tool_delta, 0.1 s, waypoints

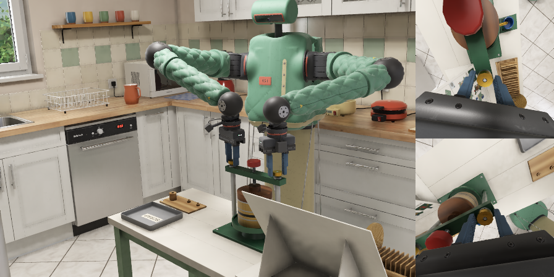R 67 497 1678, 0 100 1, -46 0 89, 39. L 208 496 1523, 0 100 0, 97 0 26, 39. Base. Camera 762, -1 24 97, 100 5 0

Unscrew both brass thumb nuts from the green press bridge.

R500501500500500569480 L500500500500500569480 B500500500
